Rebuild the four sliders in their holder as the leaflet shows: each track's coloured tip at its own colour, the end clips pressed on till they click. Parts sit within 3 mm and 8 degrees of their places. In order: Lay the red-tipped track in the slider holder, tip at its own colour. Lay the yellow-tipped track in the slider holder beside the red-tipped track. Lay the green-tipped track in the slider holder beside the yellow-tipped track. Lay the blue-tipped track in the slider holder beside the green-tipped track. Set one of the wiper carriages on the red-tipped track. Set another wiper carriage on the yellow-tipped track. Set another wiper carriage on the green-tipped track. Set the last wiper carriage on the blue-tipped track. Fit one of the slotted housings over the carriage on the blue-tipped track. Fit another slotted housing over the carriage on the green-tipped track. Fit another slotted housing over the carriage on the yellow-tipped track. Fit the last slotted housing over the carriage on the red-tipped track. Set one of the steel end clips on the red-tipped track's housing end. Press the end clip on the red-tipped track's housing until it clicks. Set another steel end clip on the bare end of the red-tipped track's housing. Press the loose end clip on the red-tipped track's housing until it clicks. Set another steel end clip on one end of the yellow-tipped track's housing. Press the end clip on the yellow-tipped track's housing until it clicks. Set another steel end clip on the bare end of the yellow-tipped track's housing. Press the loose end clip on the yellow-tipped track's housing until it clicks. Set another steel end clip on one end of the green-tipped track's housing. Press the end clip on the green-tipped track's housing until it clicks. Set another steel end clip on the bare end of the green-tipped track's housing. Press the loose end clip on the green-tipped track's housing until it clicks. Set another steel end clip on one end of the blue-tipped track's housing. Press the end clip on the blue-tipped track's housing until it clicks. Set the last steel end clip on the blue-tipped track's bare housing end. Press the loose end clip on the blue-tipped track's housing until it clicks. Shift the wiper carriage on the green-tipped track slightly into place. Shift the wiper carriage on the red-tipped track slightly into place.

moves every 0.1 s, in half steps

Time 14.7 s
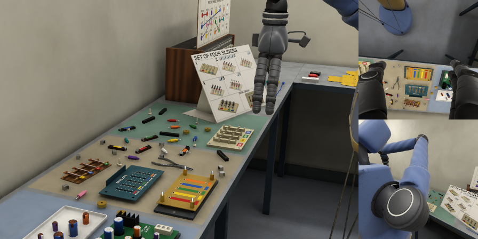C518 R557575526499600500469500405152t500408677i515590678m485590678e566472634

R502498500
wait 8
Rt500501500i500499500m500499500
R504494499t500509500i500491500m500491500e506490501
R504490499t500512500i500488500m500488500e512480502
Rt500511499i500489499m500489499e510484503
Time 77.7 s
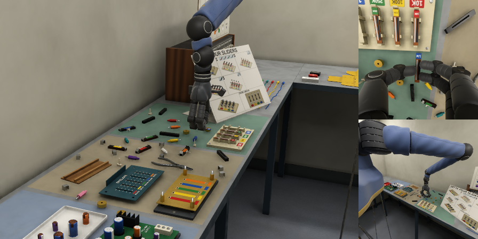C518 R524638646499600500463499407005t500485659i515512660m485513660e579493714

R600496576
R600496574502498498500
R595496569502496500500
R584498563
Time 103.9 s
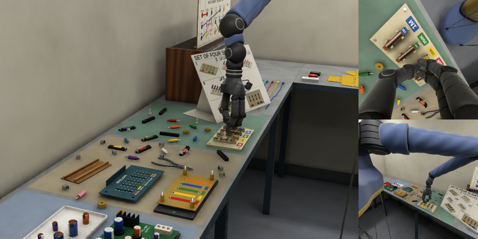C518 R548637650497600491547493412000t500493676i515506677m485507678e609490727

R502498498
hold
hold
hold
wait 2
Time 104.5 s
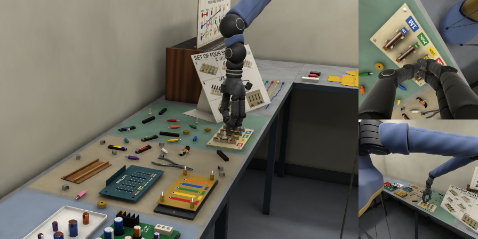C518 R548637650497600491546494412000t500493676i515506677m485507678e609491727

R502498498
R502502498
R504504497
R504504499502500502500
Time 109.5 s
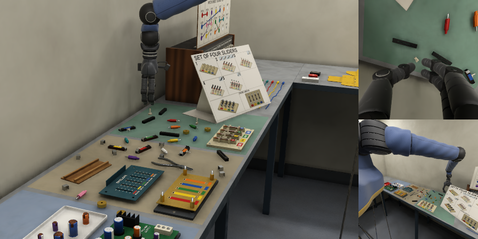C518 R468635721499600501490500401014t500481677i515517678m485518678e567498706

R493526507
R502514502
hold
hold
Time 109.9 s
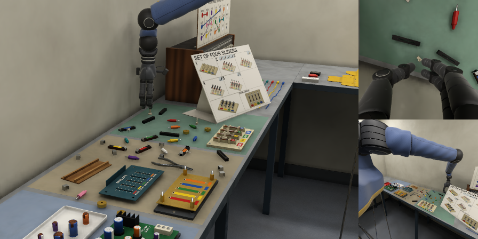C518 R467639722498600502490502401014t500481677i515517678m485518678e565500704

hold
hold
hold
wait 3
R504494497
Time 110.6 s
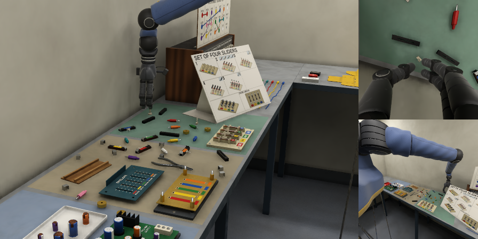C518 R467639722498600502490502401014t500481677i515517678m485518678e565500704

hold
hold
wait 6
R506508497
R508520497500498500500
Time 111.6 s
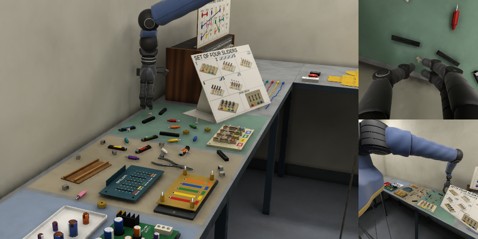C518 R468641722498600502490502401014t500481677i515517678m485518678e565500704

R506524497500496500500
R504518497
R504508497500498500500
R504500499
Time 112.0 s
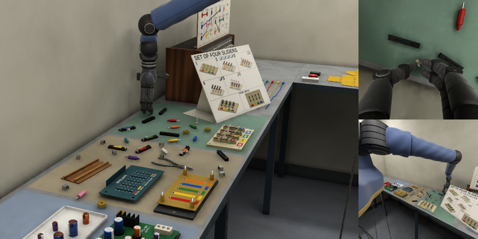C518 R468644722498600502492502400014t500481677i515517678m485518678e564503703

hold
hold
hold
Rt500505500i500495500m500496500
hold
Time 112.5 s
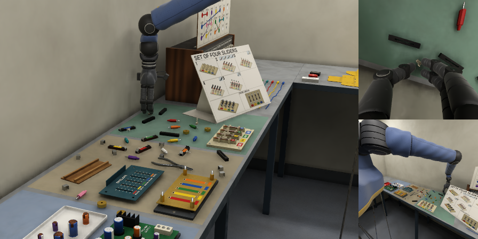C518 R468644722498600502492502400012t500482677i515516678m485517678e564503703

Rt500505500i500495500m500496500
Rt500505500i500495500m500496500
Rt500505500i500495500m500496500
Rt500505500i500495500m500496500
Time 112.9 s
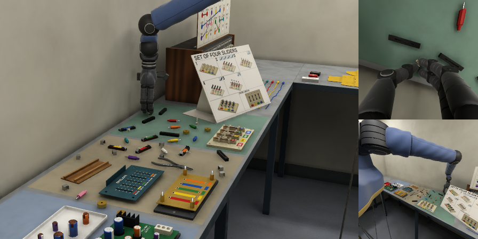C518 R468644722498600502492502400000t500490677i515509678m485511678e564503703

Rt500503500m500495500
Ri500499500m500499500
Rt500504498i500497498m500499499
Rt500506496i500495497m500497498
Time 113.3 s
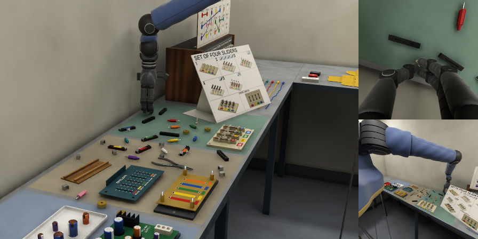C518 R468644722498600502492502400000t500492676i515508678m485508677e564503703

Rt500507496i500494497
R502486498m500497499
R504472497t500505498m500497499
R509454495500504500500
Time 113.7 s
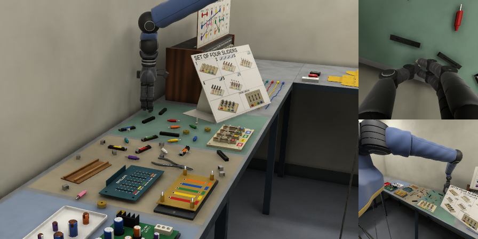C518 R468641722498600502492502400000t500493675i515507677m485507677e565501704

R518440487500508500500i500494498
R534436473498516500500
R560444455496522501500
R582462442496528501500
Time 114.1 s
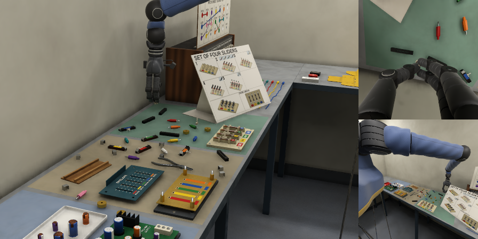C518 R477630715498600501479501402000t500493675i515507678m485507677e576495712

R593480434496534501500
R599492429494538499500
R599496427494538499500
R599496427494540499500
